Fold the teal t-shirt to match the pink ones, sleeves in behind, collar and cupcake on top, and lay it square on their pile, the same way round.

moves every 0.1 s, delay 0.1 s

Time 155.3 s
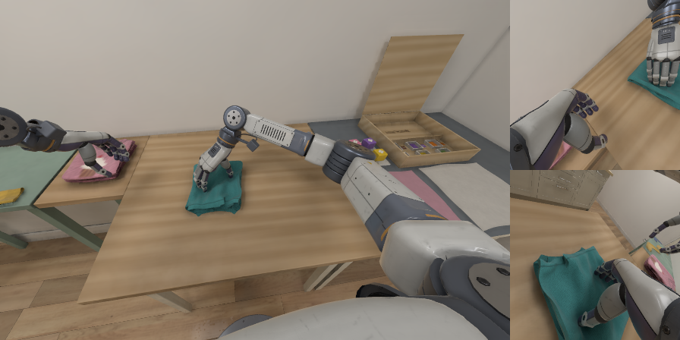C546 R470620347499600499421498438088t515495625i521599625m504598625r487598622l472599605e559582330 L403593338516599497480500402048t515485624i521422625m504422625r487421622l473419609e366550237 E482546

R500501500500495500500m500504500
R500501500500496500500i501502500m501504500
R500500501500497500500t499498499
R500497501i501500500
R500492501i500499500
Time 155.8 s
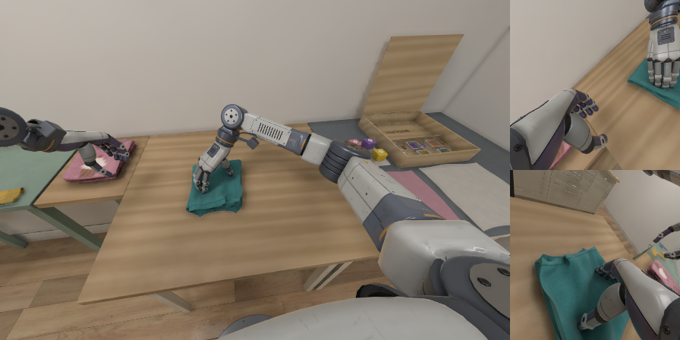C546 R470620347499600498425498434096t515492624i521603625m504603625r487601622l472600605e558581330 L403593338516599497480500402048t515485624i521422625m504422625r487421622l473419609e366550237 E482546

R500487500t500501500i500498500m500499500
R500482500500502500500m499498500
R500480500500504500500t500503501m499499500r500498500l500499501
R501484501500505500500t500501501i500499500m500498500r500499500l500499500
R501491502499506499500t500503500m500499500r500496500l500497501
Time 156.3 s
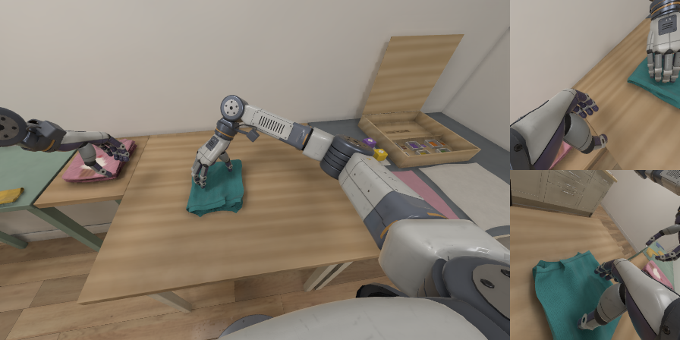C546 R470612347499600499423498437092t515493624i521600625m504601625r487600622l472599605e559578331 L403593338516599497480500402048t515485624i521422625m504422625r487421622l473419609e366550237 E482546

R501495503499507499500t500507501i500497501m500498501r500499500l500501500
R502496503499507499500t500502500i500498500m500497500r500499500l500500501
R503495503499508500500t500503501i500496500m500497500
R503495503499509499500t500499500i500498500m500497500r500499500e507495501
R502494504498510499500t500504500m500499500l500499500e507494501 L503501502
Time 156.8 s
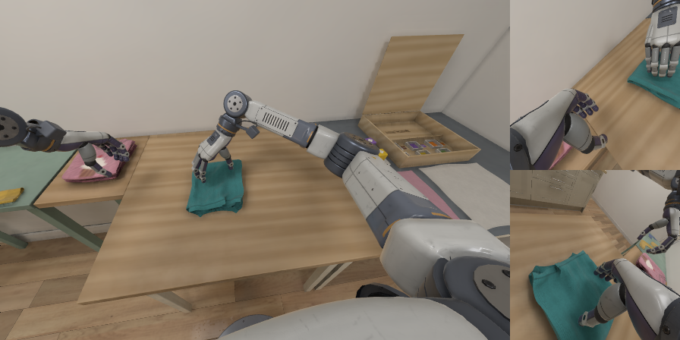C546 R471610348500600497415498448083t515498625i521596626m504597625r487598622l473597606e561577331 L403593338516599497480500402048t515485624i521422625m504422625r487421622l473419609e366550237 E482546

R502494504498510499500t500501499i500499500m500497500r500497500l500499500 L507502504499500500500
R504494505498510499500t500501500i500498500m500499500 L510503506
R504494505499511499500t500500499i500498499m500497500r500497500l499501500 L511503507499500500500t500499500i500501500
R504495506498512499500t500504500i500499500 L512503507499500500500
R504496506498512499500t500502500i500498500m500496500r500497500l499501500 L513503508498500500500t500498500m500501500r500501500l500501500
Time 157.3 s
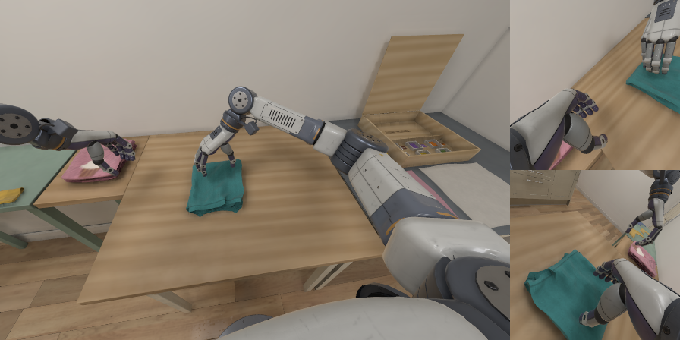C546 R473607350501600494407499464078t515501625i521594625m504594625r487594621l473594607e565575331 L407594341516599496480499402047t515484624i521422625m504422625r487421622l473419609e367550241 E482546

R504497507498513499500t500504500i500497500m500498500 L515504509498500500500t500499500
R505497507498514499500t500502500i500496500m500496500r500497500l500498501 L516504510498500500500t500499500
R505498507498516499500t500504500i500499500m500499500l500498501 L517504510498500500500
R505498507497518499500t500502500i500497500m500496500r500496500l500497501 L517504510t500499500
R505499508497520498500t500504500m500499500r500497500 L518505511498500500500t499500500e508497516
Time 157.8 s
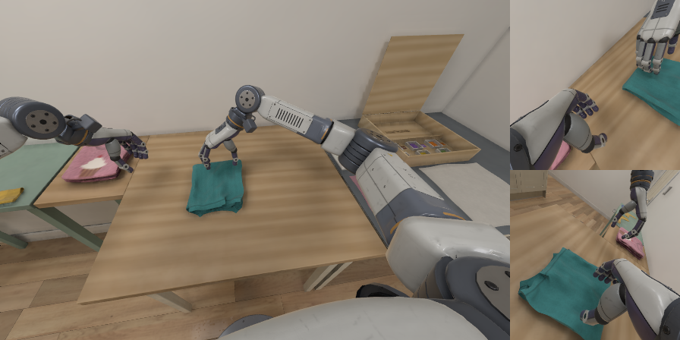C546 R475605353501599490401499489069t515506625i521590626m504590625r488590621l472592608e570574330 L415596345516598492480496402045t515483624i521423625m504423625r487422622l473420609e370550249 E482546

R506500509497520498500t500502500i500496500m500496500r500496500l500497501 L518505511498500500500t500499500r500501500l500501500e509495517
R506499509497520498500t500503500i500499500m500499500 L519504512498500500500t500500501i500501500m500501500
R506499509497520499500t500508500i500496500m500497500r500497500l500496500 L519504512498500500500t500499500i499500500
R505499509497521498500t500501500i500499500m500499500 L520505511498500499500i500501500
R505500510497520498500t500506500i500495500m500497500r500496500l500497500e509493499 L519505512498500499500
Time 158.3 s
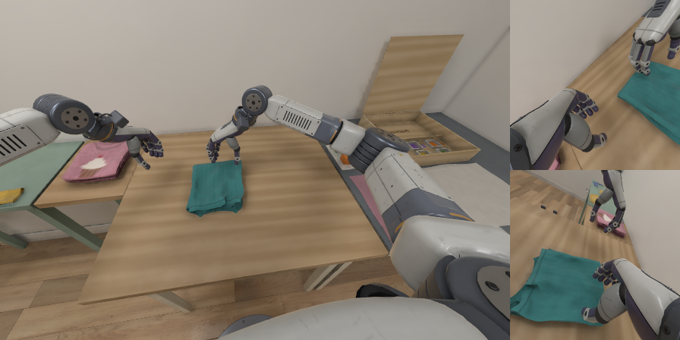C546 R478605358499599484403503524059t515512625i521585625m504587625r488585621l473586609e575573329 L424599351516598489480492402044t515482624i521423625m504423625r487423622l472421609e375549258 E482546

R506499510497520498500t500501500i500499500m500499500r500497500 L519505512498500500500i500501500m500501500
R507499510497519499500t500507499i500496500m500498500r500496500l500497500 L519505512498500500500r500501500l500501500
R506499509497519499500t500500499i500499500m500499500r500498500 L519505511498500500500i500501500
R506500510497518498500t500505500i500496500m500497500r500497500l500497500 L518505511t500499500
R505500510497518498500t500499500m500495500 L518505511498500500500t500499500
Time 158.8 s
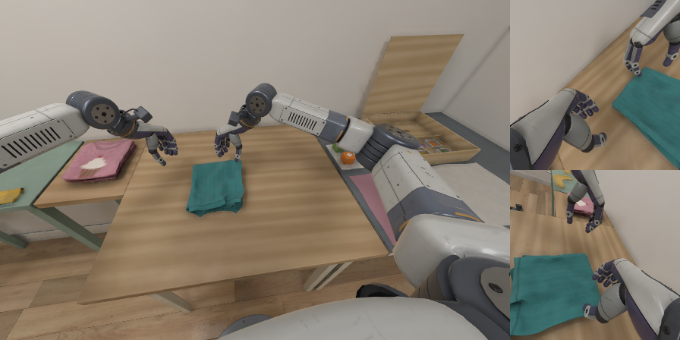C546 R480605362496598479416508554052t515516624i521581626m504584625r488581621l473582609e578570329 L434601356517597485480489403042t515482624i521424625m504424625r487424622l472422609e381549267 E482546

R506500510497517498500t500501500i500496500m500495500r500497500l500498500 L517505511r500501500
R506499509498516498500t500499500i500499500m500499500l500498500 L517504510498500500500i500501500m500501500e514497515
R506499509498516498500t500505500i500497500m500500499r500497500l500497500 L516504510l500501500
R505500508498515499500t500501500m500496500r500498500l500498500 L515503509498500500500
R504501508498514499500t500504500i500497500m500498500r500498500l500498500 L515504508
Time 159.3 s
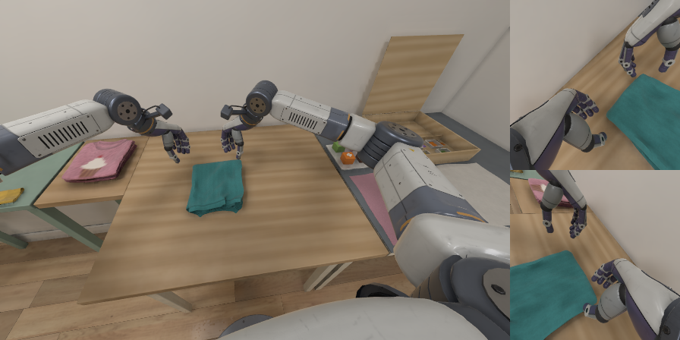C546 R483604367492597477435513575044t515519624i521577626m504580625r488577622l473579609e579569329 L442603361517597482480486403041t515481624i521425625m504425625r487425622l472423609e388549274 E482546

R504501508498513499500t500499500m500496500 L513503508499500499500
R504500507498512499500t500503500i500497500m499500500r500498500l500498500 L512503507499500499500t500499500
R504499506498510499500t500509499i500495499m500498500l500499500 L510502506
R503500505499508499500t500502500i500498500m500499500 L509502505499499500500
R502500504500505499500t500497500i500501500m500498500
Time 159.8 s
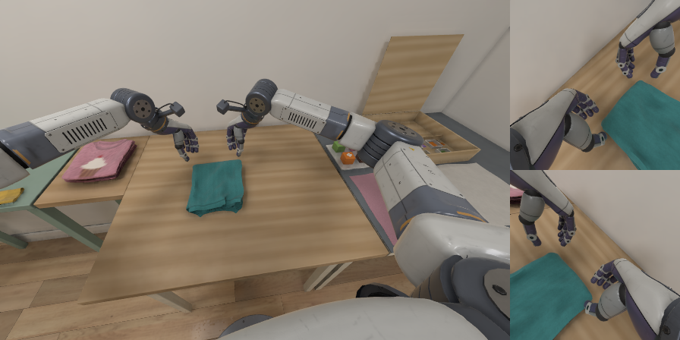C546 R485605371489596476452516586035t515524624i521572625m504576625r488575622l473577609e578568329 L448604365518596480480484403040t515480624i521425625m504425625r487425622l472423609e393550279 E482546

Rm500498500 L502501501
hold
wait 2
R499502499 L501502500
R498504499 L502504500t500501500
R497507499501501501500 L502507500501500500500
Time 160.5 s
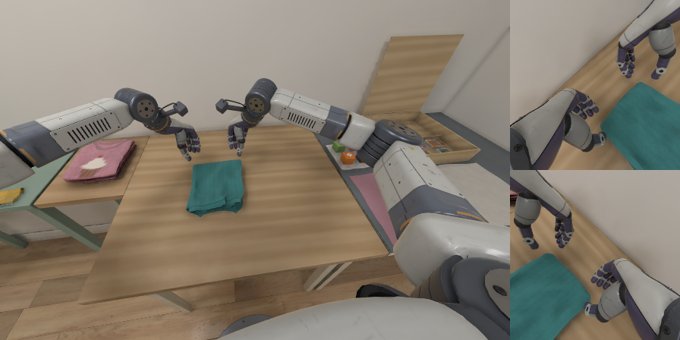C546 R485605371489596476453516587040t515519624i521574625m504574625r488575622l473577609e578569329 L448605365518596480480484403040t515480624i521425625m504425625r487425622l472423609e394551279 E482546

R497508499i500501500m500501500r500501500 L503508500
R497509499 L503509500502499500500
R496509498501501500500t500499500l500501500e500500500 L504509500502499500500i500499500m500499500l500499500
R496510498502501500500 L504509500502499500500
R496509499502501501500 L504510500502499500500
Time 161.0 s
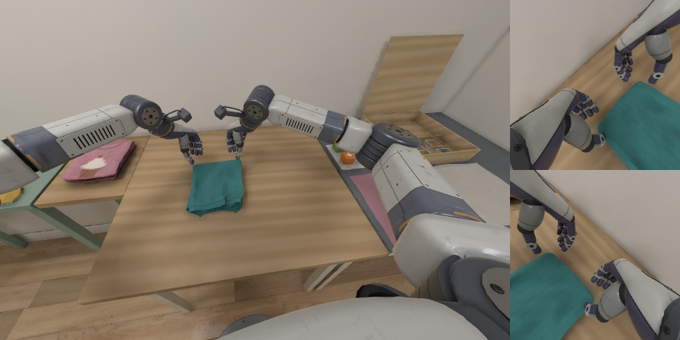C546 R483609370488597478454514588041t515519624i521575625m504575625r488576622l473577609e578570329 L450609365518597483481486403041t515481624i521425625m504425625r487425622l472422609e393553279 E482546

R496510499501501501500 L504510500
R496510499501501501500i500501500r500501500 L504510500502499500500t500501500r500499500
R496509499502501500500 L504509500e501500501
R497508499 L503508500
R497507498501501501500 L503506500501500500500
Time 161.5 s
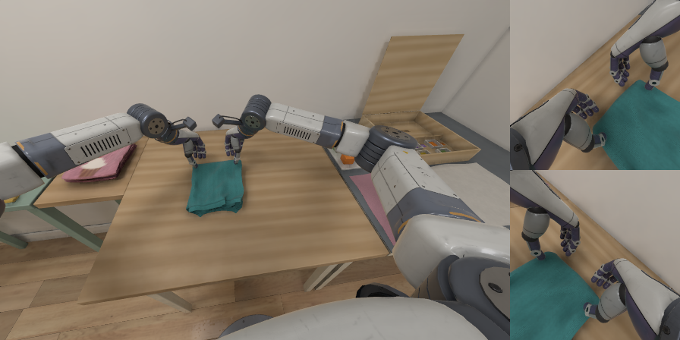C546 R481613370487597481455511589042t515518624i521576625m504575625r488576622l473578609e577572329 L452614365518597485483489402042t515482624i521424625m504424625r487424622l472422609e394554279 E482546

R498506499 L502506500
L501504500501500500500
hold
R500500500
hold
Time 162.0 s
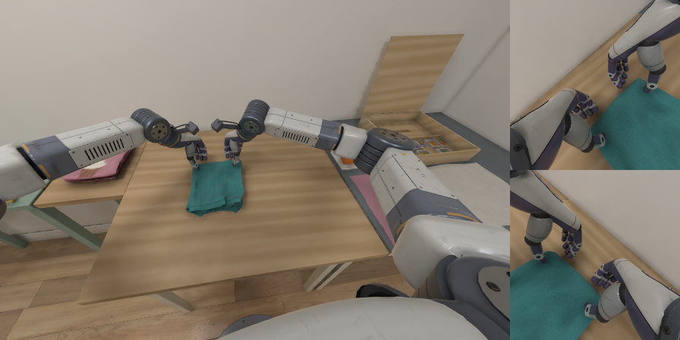C546 R480615369486597481456511589042t515518624i521576625m504575625r488576622l473578609e577573329 L452616365518597487482490402042t515482624i521424625m504424625r487424622l472422609e394554279 E482546

hold
R500502500 L500501500
R500505501 L500504501
R500508502 L500507501
R500509502 L500509502
R500510502 L500510502
R499509502 L500509502
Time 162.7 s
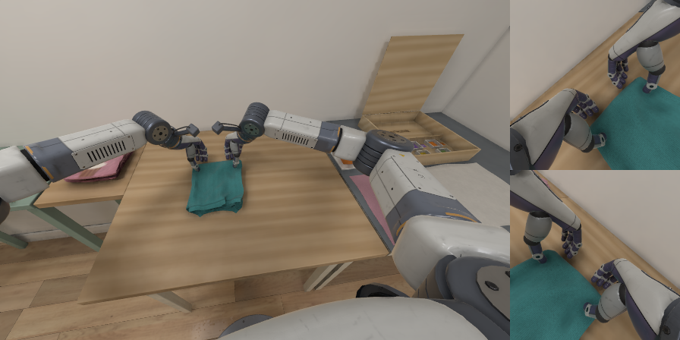C546 R480618370486597481456511589042t515518624i521576625m504575625r488576622l473578609e577575328 L452618366518597487482490402043t515482624i521424625m504424625r487424622l472422609e394556280 E482546

R499508501 L500507501
R499505500501500500500 L500505501
R500504500 L500504500
R500504500 L501504500
R500504499m500501500 L501504500
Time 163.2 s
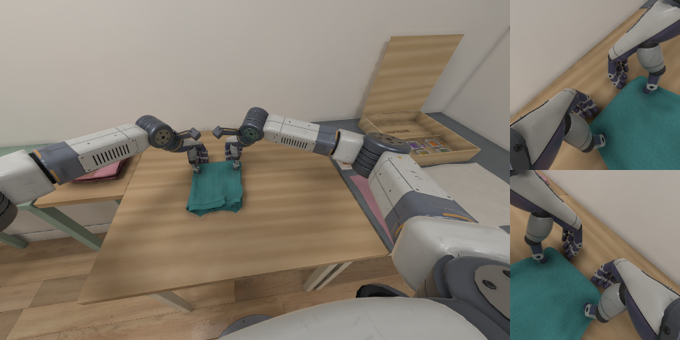C546 R480621371486597482456510589042t515518624i521576625m504575625r488576621l473578609e576576328 L452621366518597487483490402043t515482624i521424625m504424625r487424622l472422609e395558280 E482546

R500504499 L501504500
hold
R499505500t500499501m500501501
L500504500
Lr501500500
R500505499t500504500i500498500m500500501r500494500l500494500 L500505499t500497500i500501500m500501500r500506500l500506500
R500505498t501508499i500496500m500499500 Lt501491499i500504500m500502500
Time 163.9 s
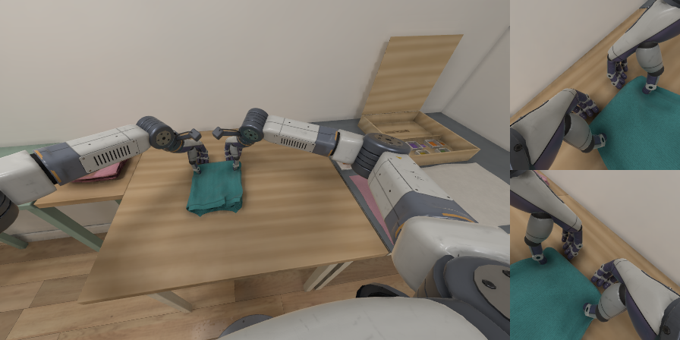C546 R480621371486597483456509589042t515518625i521576625m504575625r488576621l473578609e576576329 L452621367518598487483490402043t515482624i521424625m504425625r488424622l472422609e395558280 E482546

R501504497t501513497i500493499m500497499l500495500 L500504498t501486498i500507499m500503500
Rt501519495i500490498m500494499r500497500l500497500 L500504498t501482496i500509498m500505499r500502500l500502500
R501504498t501517496i500491498m500494499r500497500 L499504498t501486497i500507499m500505499r500503500l500503500
R501504499m500495500l500497500 L499504498t501488497i500507499m500505499r500504500l500503500
R501504498t500507499i500495500m500496500r500496500l500496500 L499504498t500491498m500505499r500504500l500504500
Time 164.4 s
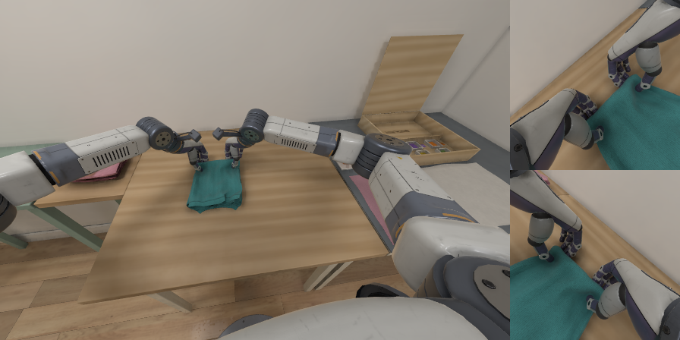C546 R480621370485597483455509589016t516536621i521565624m504569624r488568621l472571609e577576328 L452621366518598487482490402020t517466621i521434624m504430624r487431621l472429609e394558280 E482546

R501504498t500505499i500496500m500496500r500496501l500496500 L499504498i500505499m500505500r500504500l500504500
R502504498t500506499i499495500m500496500r500496501l500496500 L499504498t500494499i500505499m500504500
R502505498i499495499m500496500r500496500l500496500 L499504498t500494499i499505499m500504500r500503500l500503500
Rt500507498i500494498r500496500 L499504498t500493498i499506499m500504499r500503500l500503500
R502505498i500493498m500497499r500496500l500497500 L499504498r500504500l500503500
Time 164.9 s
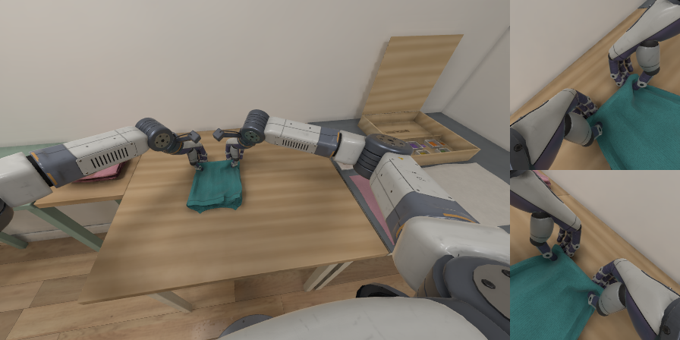C546 R480621369485597483455509589008t517540621i521562624m504563624r488563621l472564609e578576328 L452622365518598487482490402009t517461621i521438624m504435624r487436621l472435609e393558279 E482546

R502505498t500507498m500497499 L499505498t500493498i500506499m500504499l500503500
R502505497l500498500 L499505498r500503500
R502505497t500507498m500497500 L498504497i500506499
R503505497i500492498r500499500l500499500 L498504496i500507498m500504499r500502500l500501500
R503505497t500507497m500496499r500498500l500499500 L498505496t499493498
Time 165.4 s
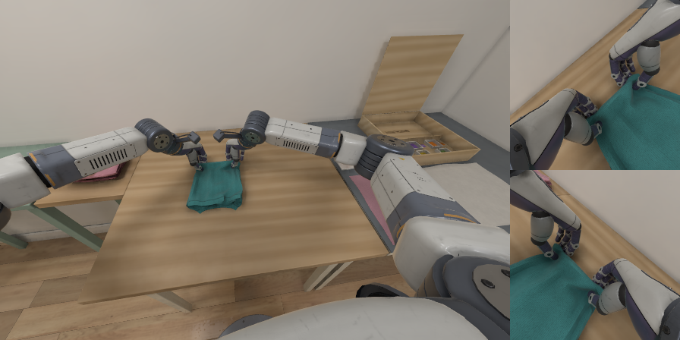C546 R481621368485597483455509589006t517541621i521562624m504562625r488560622l472561609e578576328 L452622364518598487482491402007t517459621i521438625m504437624r487440622l472438609e392558279 E482546

Rt500508497l500499500 L499505497t499493498r500502500l500501500
Ri499491498l500499500 Li499508498
R501505499 L499505498l501501500
Rl500499500 Lm501504500
Rt500509497m501496499r500499500 Lt499492497m501504499r500502500l500501500
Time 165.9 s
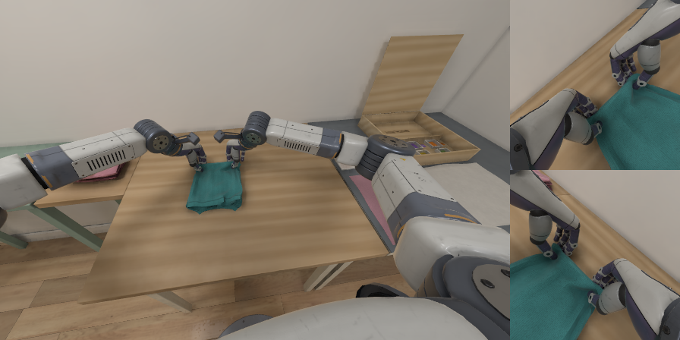C546 R481622367485597483456509589005t517541621i521561625m504561624r488558622l472560609e579577328 L452621363518597487482491402006t517459621i521438625m504438624r487440622l473440609e392558278 E482546

R501506499l500499500 L498505499m500505499
Ri499491497 Li500509497l500501500
Rm500496499r500499500l500499500
Lr501502499
hold
Rt500510497r500499500
Lt499491497
R501505499i500490498 L498504500
R501503499i500490497r500499500l500499500 L498502499l500501500
R501499499m500496499 L499498499
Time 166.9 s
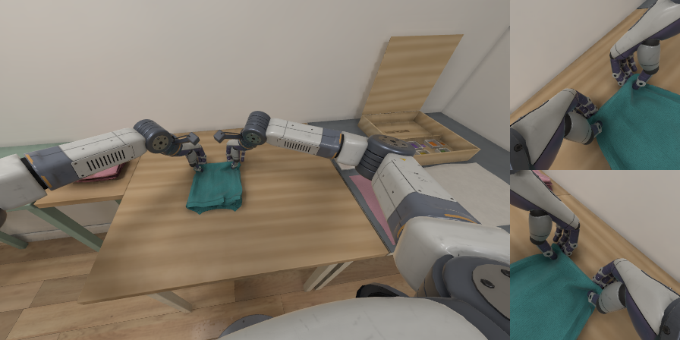C546 R481621367485597482456509589005t517541622i522561625m504560625r488557622l472558609e579576328 L452621363518597487482490402005t517459622i521439625m504439625r488442622l473441609e392558278 E482546

R501496499t500511496i499489497m500495499r500498500 L499495499r500502500
R501493499m500495498 L499492500m501504499
R501490499l500499500 L499489499
R501488499t499507498i499492498m500497499r500498500 L499488499t499493498i500508498
R501487499t499502500i500494499m500498500l500499500 L499487498t500491497i500509498
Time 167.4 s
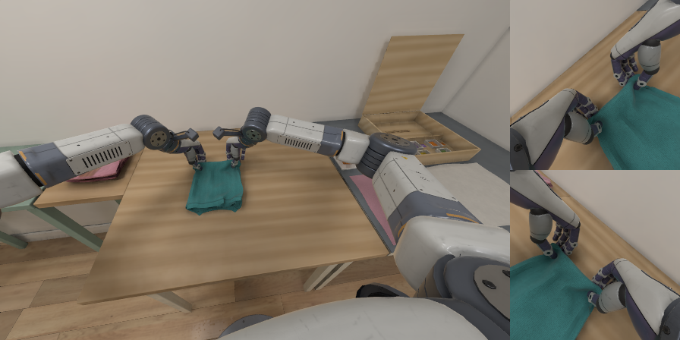C546 R481617366486597482456510589004t517540623i521560626m504559625r488555622l472557609e579575328 L452617362518597487482490402005t517459622i521439625m504440625r488443622l473442609e391556277 E482546

R501486498t499504499i500494498l500499500 L499487498t500490496i499510497m500504498r500501500l500501500
R501485498t499507498i500492498m500497499l500498500 L500485497t500489496m500505498
R500485497t499506498i499493498r500499500 L500485497r500502500
R500485497t499508498m500496499 L500484497
R501484496t500510497i499491497 L500484496
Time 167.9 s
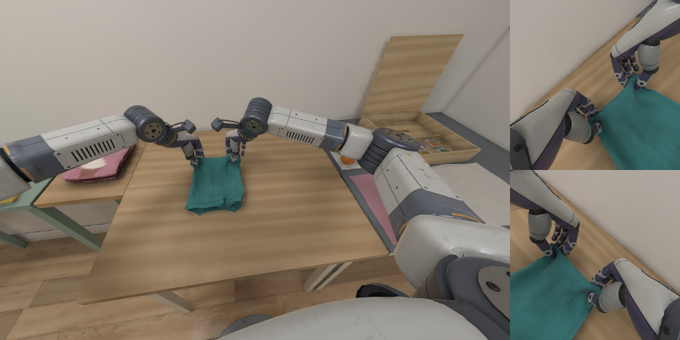C546 R481610365486597482456510589004t517539624i521559626m504558625r488553622l472555609e579572328 L452610361518597487483490402004t517459622i520440625m504441625r488444622l472443609e390552276 E482546

R501483495t500512496i499490497m501495499r500499499 L500483495i500510497e496488495
R501483494t500514494i499489496m501494497r500498499l500499500 L501483493l500501500
R501482492t500516494i499487496 L501483492
R502482491l500499500 L501482491
R502482489t500510496i500490497m500496498e502488501 L500482489t500488496
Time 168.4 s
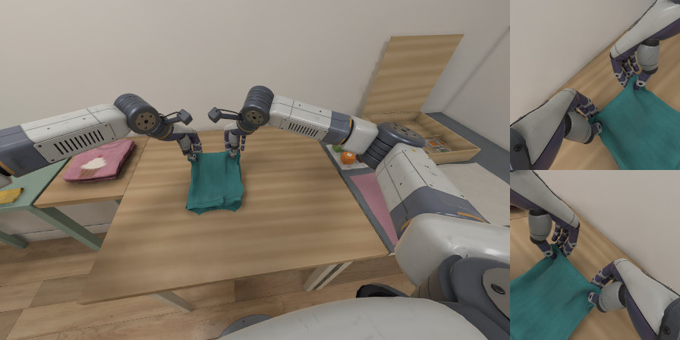C546 R482602362485597482456510589003t517540624i520559626m504557625r488552621l472554609e580569329 L453602357518597487483490402004t517460622i521440625m504441625r488445622l472444609e388547274 E482546

R502482488t499509497i500491497m500496499l500499500 L501481488
R502481488t500511496 L501481488
R501482487t500513495i499489496m500495498 L501481488i499511496m500505498r500502499
R501482487t500515495i499488496m500494498r500499500 L501482487500499500500l500501500
R501482486500499500500t500513495i499489496m500495498 L501482485t500488495
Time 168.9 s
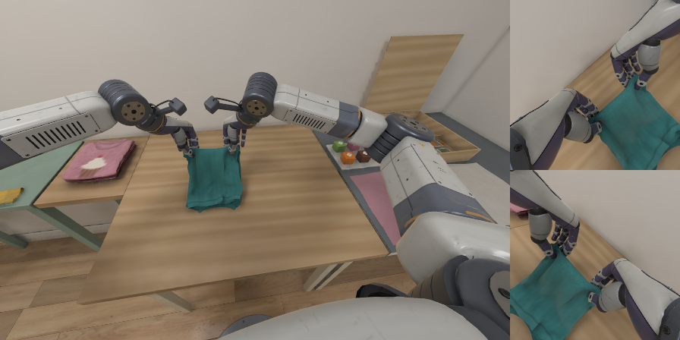C546 R483592355485597482456510589003t517540624i521559626m504557626r488552621l472553609e581564329 L453592350518598487483490402004t517459623i521440625m504441625r487446622l472444609e386543270 E482546

R502481485501498500500t500515495m501494498 L501482484501498500500i500511497r500501500e493487489
R502482484501498500500t500514495r500499500 L502482482501498500500e494485489
R502483483501498500500t500516494i500488496 L502483482501498500500
R501483484501498500500t500517493i500487495m500493497r500499500l500499500 L501483482501498500500i499511496
R500482487501498500500t500512496i500490497m500495498 L501482485t500487495m500505498
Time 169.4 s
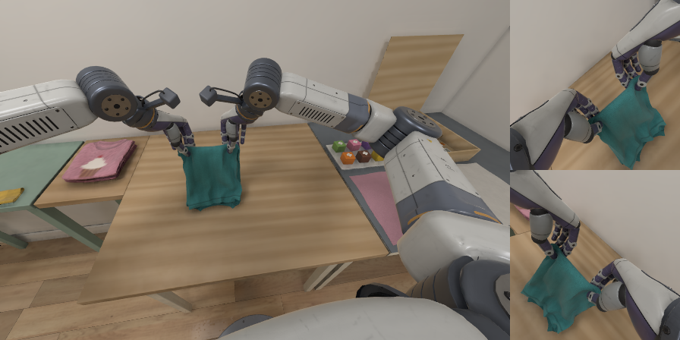C546 R483584348486598484453508588003t517540624i521559626m504557626r488551622l472553609e582560329 L454584343518598490486492401004t517460623i521440626m504441625r487446622l472445609e382537265 E482546

R500483490501498500500t499507498i499492498m500496498 L500483487501499500500t499490496i499510497m500505499
R499483493501498500500 L500483490501498500500t499491497i499508497m500504499
R499484496501498500500t499508497r500499500 L499484492t499497499i500506498m500503499
R498484499501497500500t499509497 L499483494501498501500t499496499r500502500l500501500
R498484500501497500500 L498483495501497501500t499495498
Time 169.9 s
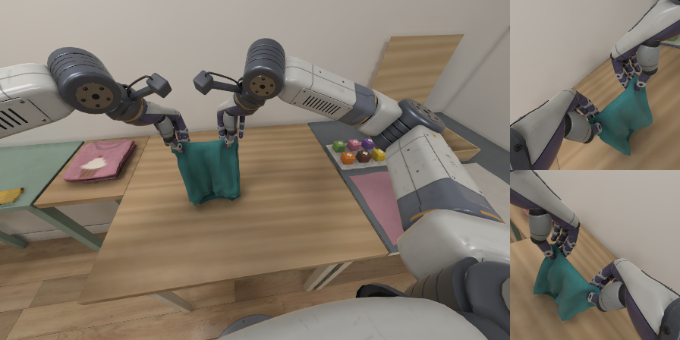C546 R483576345486598485450506586003t517539624i521558627m504556626r488550622l472552609e581556329 L454576338518598492489494401005t517461623i521441626m504442625r487446622l472445609e381533261 E482546

R497484500501497501500t499510497i500491497m500496498 L498484496502497501500t499495498
R497485499502497501500t499509497i500492497 L498485496502497500500
R497485499502497500500t499510497 L498486496501497500500
R497485500502498500500t499509497 L497485497501497500500
R497486500501498500500 L497486498501498501500
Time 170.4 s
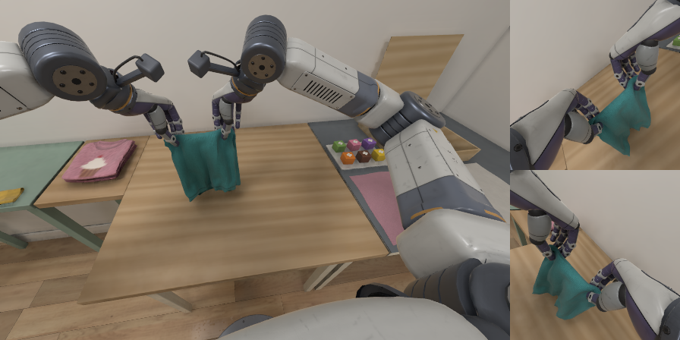C546 R481568345486598487445503584003t517539624i522558626m504556626r488550622l472552609e579553330 L453567336518598496495497400005t517461623i521441625m504442625r487447622l472446609e380530259 E482546

R497487500501497501500 L497487498501498501500e500491495
R496488500 L497488498501498500500e500491494
R496488500501498501500e497490500 L497488498502498500500
R497489500501498500500e497490500 L497489498501498500500
R497490501502498500500e498492500 L497489499501498501500
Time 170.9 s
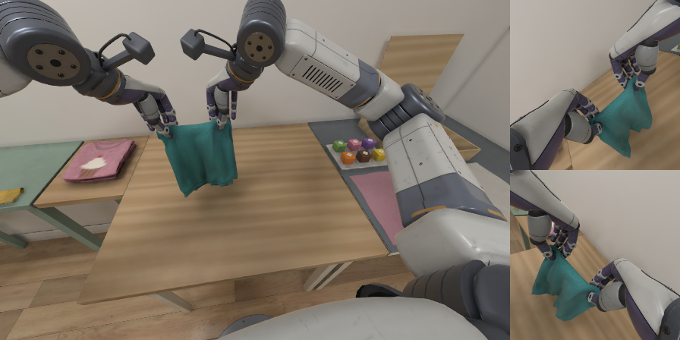C546 R479562345486598488442501581003t517539624i522558626m504556626r488550622l472552609e577549330 L452561335517598499498499400005t517461623i521441625m504442625r487447622l472446609e380526257 E482546

R498492500e495497501 L497491499
R498493500501499500500e496498501 L498493500501499500500
R499495500e499497500 L498495500
Re500499500
hold
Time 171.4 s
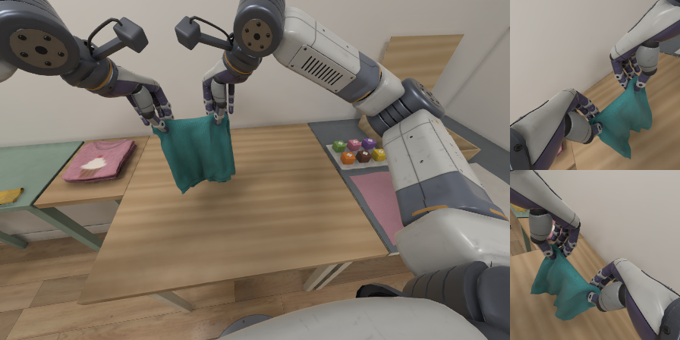C546 R479559345486598489441500581003t517539624i522558626m504556626r488550622l472552609e576548331 L451559335517598500500500400005t517461623i521441625m504442625r487447622l472446609e380525256 E482546

hold
hold
hold
hold
R500500500
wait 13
R499500502501500501500 L499500502501499501500
R499500505502500501500 L498500504502500501500
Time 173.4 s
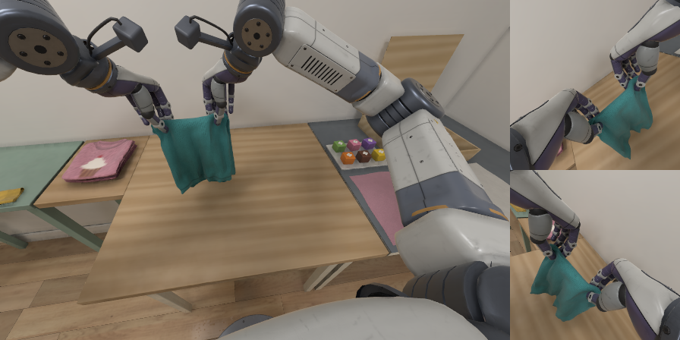C546 R478559345486598490441500581003t517539624i522558626m504556626r488550622l472552609e575548331 L451559336517599500500500400005t517461623i521441625m504442625r487447622l472446609e380525256 E482546

R498500507503499501500 L498500506503500501500
R498500507504500501500 L497500507504500501500
R497500508505500502500 L497500508505500502500t499495499
R498500508505500502500 L497500508505500502500
R498500510505500502500 L498500509505500502500
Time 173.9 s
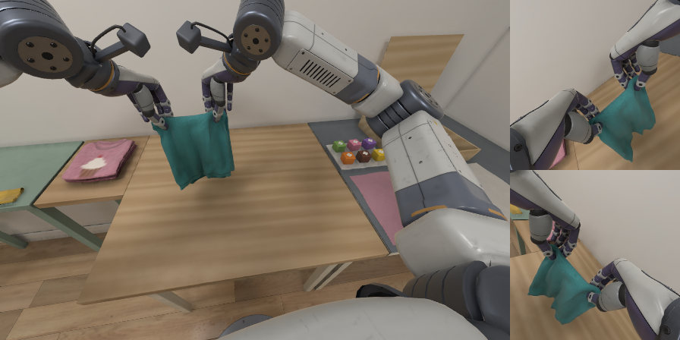C546 R477559349483599496441493580003t517539624i522558626m504556626r488550622l472552609e576549331 L449559339514599507500507400005t516462624i521441625m504442625r487447622l472446609e380526256 E482546

R497500510505500501500 L497500510505500501500
R496500511506500502500 L496500511506500502500
R496500510506500502500 L495500511506500502500
R497501511506500502500 L496500511506500502500
R497500512507500502500 L497500511507500502500
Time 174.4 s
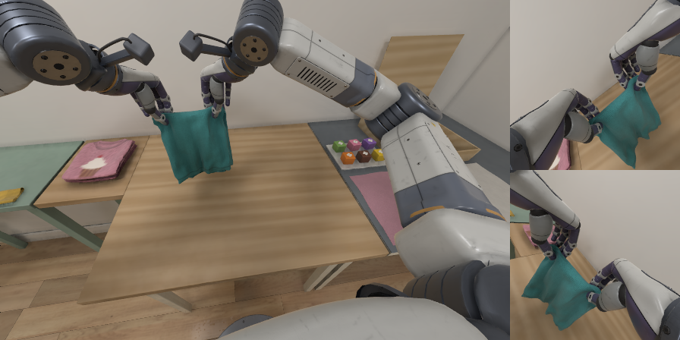C546 R475559354480598505441484579003t517539624i522558626m504556626r488550622l472552609e576550331 L448559345511598516499516401005t516462624i521441625m504442625r487447622l472446609e380527257 E482546

R496500512507500502500t499510497 L496500512507500502500
R495500512507500502500t499509497 L496501512507500502500
R495500512507500503500 L495501513507500502500
R496501513507500503500 L496501513507500502500
R497501513507500503500 L496500513507500502500
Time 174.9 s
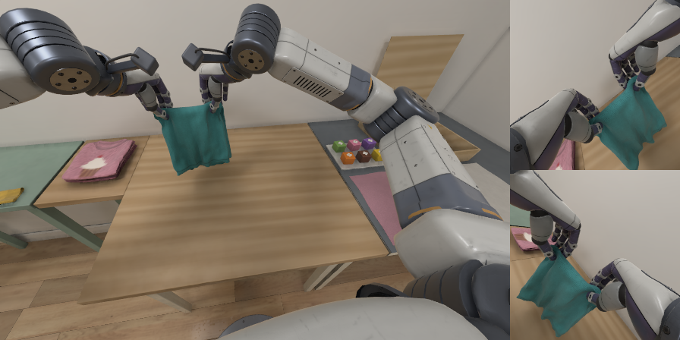C546 R473559361476596517442472577003t517539624i522558626m504556626r488550622l472552609e576552331 L445559352508596528498528404005t516462624i521441625m504442625r487447622l472446609e380529258 E482546

R496500513507500502500 L496500513507500503500
R495500513507500502500e501501500 L495500513508500503500e501501502
R495500513507500502500 L495500513508500502500
R496501513508500503500 L495500513507500502500
R496501513508500503500 L495501513507500502500
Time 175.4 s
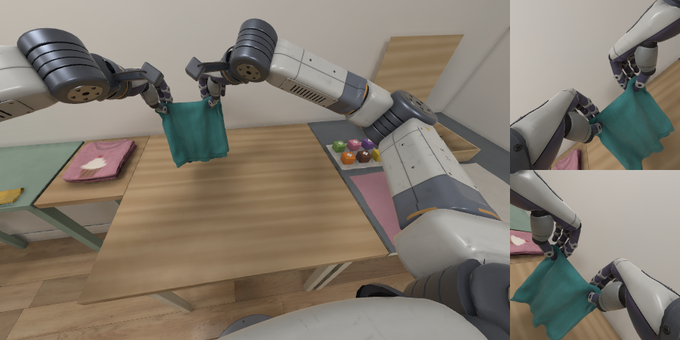C546 R470559368473592528443461572003t517539624i522558626m504556626r488550622l472552609e576554331 L443559359504592539497539408005t516462624i521441625m504442625r487447622l472446609e380531259 E482546

R496501513507500503500 L496501513507500502500
R496500513506501502500 L496501512507500502500
R496500512507500502500 L496500512507500502500
R496501512507500502500 L496501512507500502500
R496501512507500502500 L496500512507499502500
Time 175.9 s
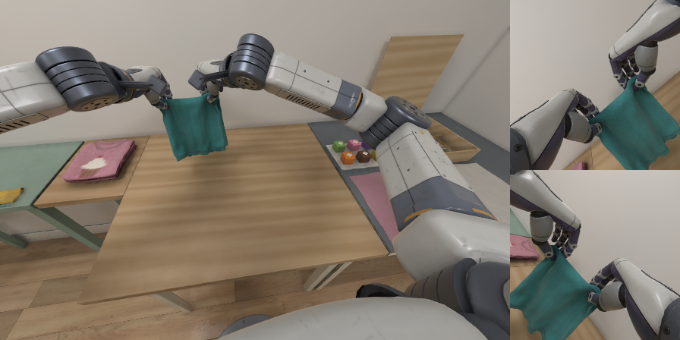C546 R468560375469587539445451567003t517539624i522558626m504556626r488550622l472552609e575557331 L441559365501587550495549413005t516461624i521441625m504442625r487447622l472446609e380534261 E482546

R496501512506500502500 L497501512506500502500
R497500511506500502500 L496500511506500502500
R497500510506500502500 L496500510506500502500e501502502
R497500509505500502500 L497501509505500502500e501502502
R497501509505500502500 L497501509505500502500
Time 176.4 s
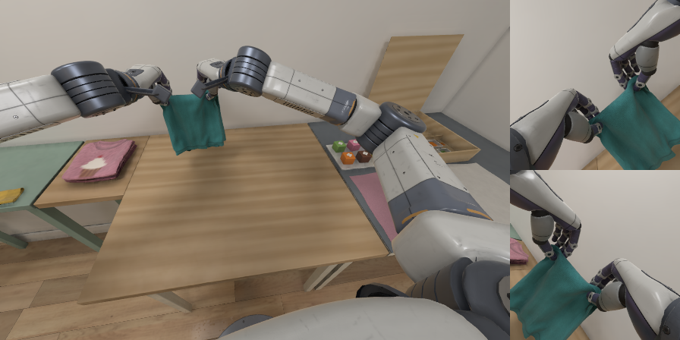C546 R466560380467582547447443562003t517539624i522558626m504556626r488550622l472552609e574560331 L439559371498582558493558418005t516461624i521441625m504442625r487447622l472446609e381536262 E482546

R498500509504500502500 L497501509505500502500
R497501508504500502500 L497500508504500501500
R498500507504500502500 L498500507504500501500
R498500505504500501500 L498500505503500501500
L499500503
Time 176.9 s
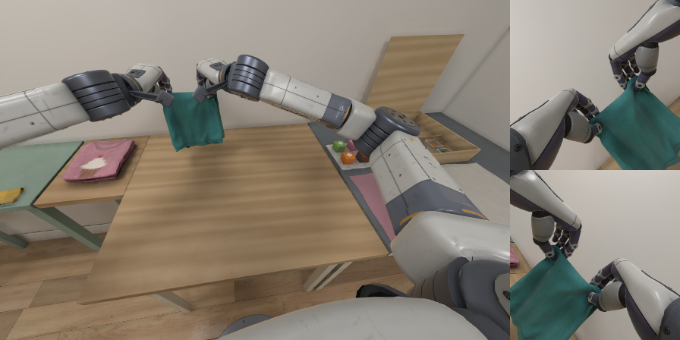C546 R465560384465577552448437558003t517539624i522558626m504556626r488550622l472552609e574562331 L438560375496578563492563422005t516461624i521441625m504442625r487447622l472446609e381539264 E482546

R499500501 L499499501501500500500
hold
hold
hold
hold
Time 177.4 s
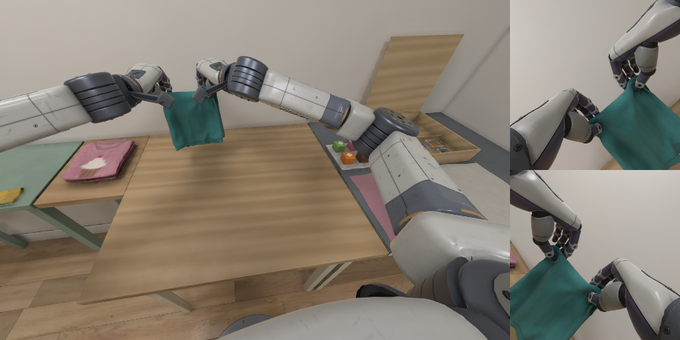C546 R465560384465577553448437557003t517539624i522558626m504556626r488550622l472552609e573562331 L438559375496577564492563423005t516461624i521441625m504442625r487447622l472446609e381540264 E482546

hold
hold
hold
hold
hold
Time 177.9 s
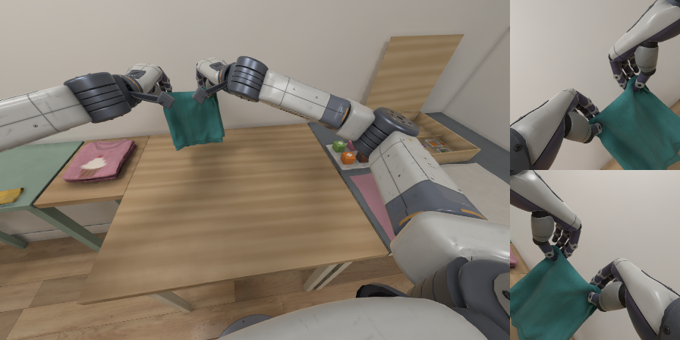C546 R465560384465577553448437557003t517539624i522558626m504556626r488550622l472552609e573562331 L438559375496577564492563423005t516461624i521441625m504442625r487447622l472446609e381540264 E482546

hold
hold
hold
hold
hold
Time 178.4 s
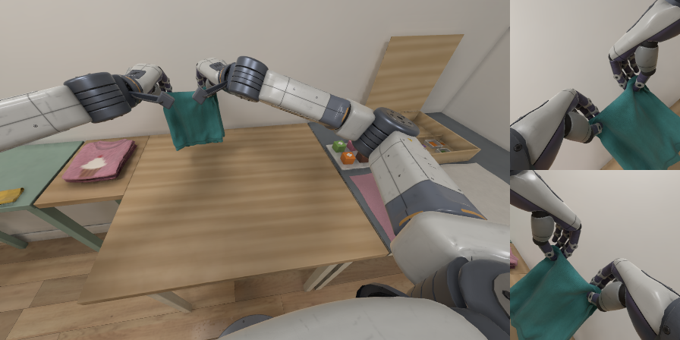C546 R465560384465577553448437557003t517539624i522558626m504556626r488550622l472552609e573562331 L438559375496577564492563423005t516461624i521441625m504442625r487447622l472446609e381540264 E482546

hold
B500502500
B501507499
R500500500 B503516497
B504525495
B506534493
B507541492
